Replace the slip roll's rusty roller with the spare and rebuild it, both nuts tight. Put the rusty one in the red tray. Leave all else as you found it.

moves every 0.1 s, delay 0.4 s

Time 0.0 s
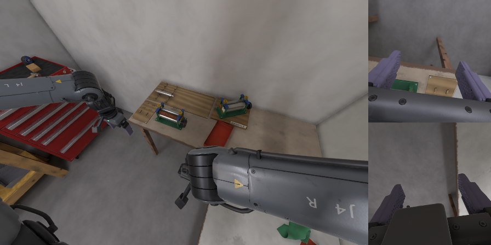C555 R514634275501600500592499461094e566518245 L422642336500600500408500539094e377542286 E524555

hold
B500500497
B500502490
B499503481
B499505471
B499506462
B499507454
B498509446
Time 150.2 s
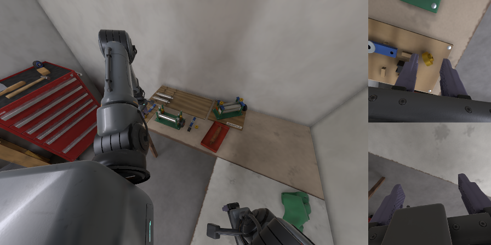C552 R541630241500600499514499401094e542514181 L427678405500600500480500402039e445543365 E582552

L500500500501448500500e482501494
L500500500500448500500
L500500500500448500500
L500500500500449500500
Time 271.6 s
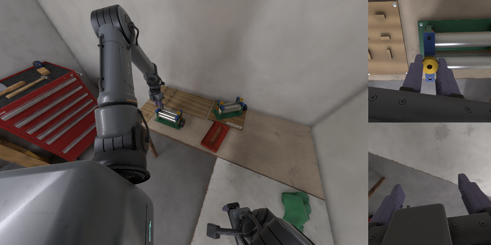C552 R541630241500600499514499401094e542513181 L457659410500600500574500432025e452529360 E582552

L500501500500553500500
L500501500500553500500
L500501500500553500500
L500501500500549500510
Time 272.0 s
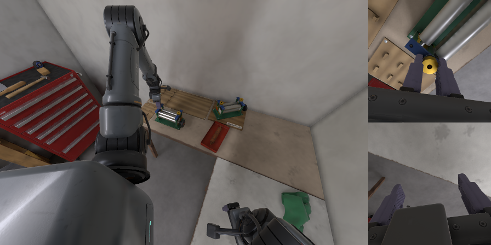C552 R541630241500600499514499401094e542513181 L457659410500600500502500400025e461528360 E582552

L500501500500530500500
L500501500500511500500
hold
hold
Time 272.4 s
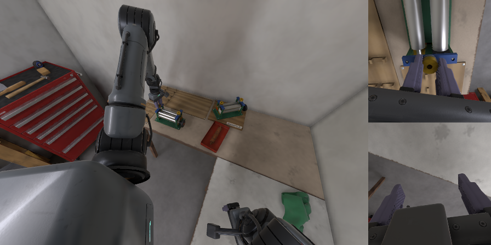C552 R541630241500600499514499401094e542513181 L457659410500600500429500429025e469529361 E582552

hold
L500499500500477500500
L500500500500455500500
L499500500500447500500
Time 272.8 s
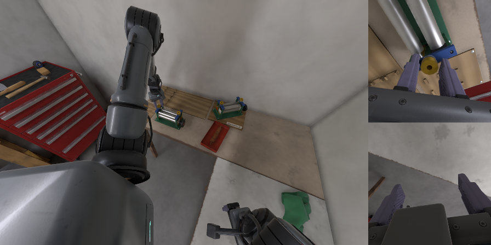C552 R541630241500600499514499401094e542513181 L457660410500600500412500452035e472530361 E582552

L500500500500447500500
L500500500500447500500
L500500500500447501500
L500500500500447501500
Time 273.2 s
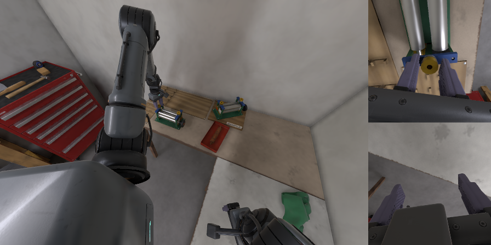C552 R541630241500600499514499401094e542513181 L457660410500600500441500419035e468529361 E582552

L500499500500448500500
L499500500500447500500
L500500500500447500500
L501500500500447500500
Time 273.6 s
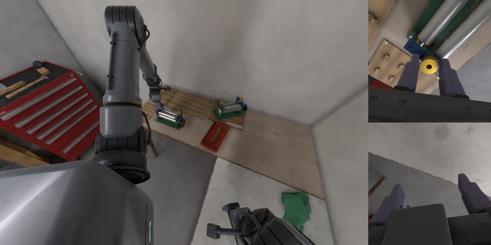C552 R541630241500600499514499401094e542513181 L457660410500600500518500402035e460528360 E582552

L500500500500447500500
L500500500500448501500
L500500500500448501500
L500500500500447500500
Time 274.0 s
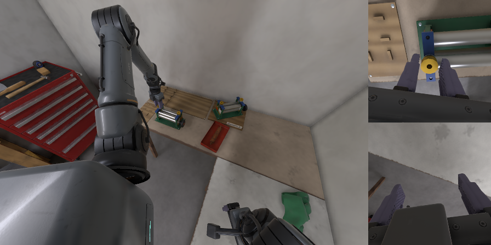C552 R541630241500600499514499401094e542513181 L457659409500600500583500445035e452529360 E582552

L499500500500447500500
L500500500500448500500
L501500500500448500500
L500500500500447500500
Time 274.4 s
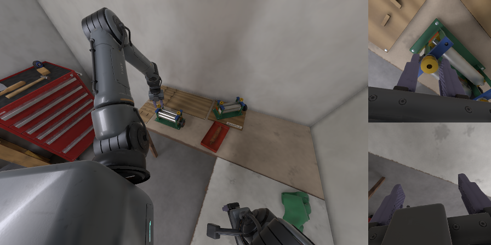C552 R541630241500600499514499401094e542513181 L457659410500600500598500522035e444531359 E582552

L500500500500447500500
L500500500500447501500
L500500500499447501500
L500500500500447500500
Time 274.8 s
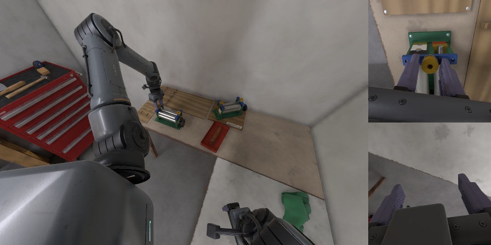C552 R541630241500600499514499401094e542513181 L457659409500600500552500585035e437534359 E582552

L500500500500447500500
L500500500500447500500
L500501500500448500500
L500500500500448500500
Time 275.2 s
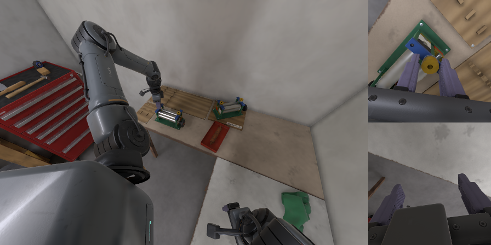C552 R541630241500600499514499401094e542513181 L457659410500600500474500597035e431539358 E582552

L500500500500447500500
L499500501500447500500
L500500500500451500500
L500500500500470500500
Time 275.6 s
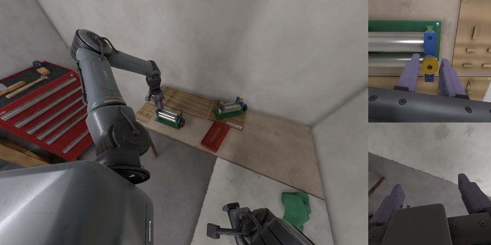C552 R541630241500600499514499401094e542513181 L457660409500600500413500549035e426544358 E582552

L500500500500489500500
hold
L500500500500500500465
L500500500
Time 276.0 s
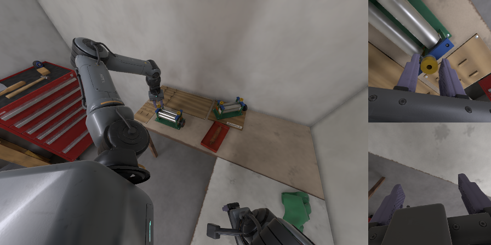C552 R541630241500600499514499401094e542513181 L457659410500600500403500477035e422549357 E582552

hold
hold
hold
hold
hold
